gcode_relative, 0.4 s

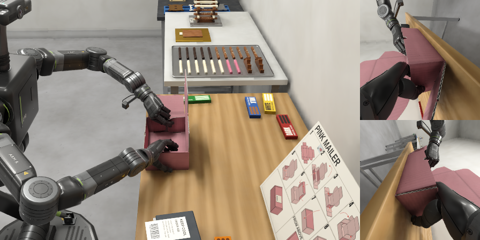R 601 -98 26, 65 23 -72, 4 94 34, 57, tips 14 11 124, 21 83 125, 4 83 125, -13 84 121, -28 87 109. L 604 118 48, 77 0 -63, -2 100 -2, 0, tips 14 -38 124, 24 -49 125, 7 -50 124, -10 -43 56, -22 -42 51. Base. Camera 609 -1194 896, 2 84 -54, 100 -3 0

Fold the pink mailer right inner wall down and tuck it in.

T1 G91 G1 X-0.2 Y-4.8 Z14.6 A-5.9 B7.6 C0.7 S68.2
T1 M100 (thumb) -0.6 -0.6 0.0
T2 G91 G1 X1.6 Y-0.3 Z-1.2
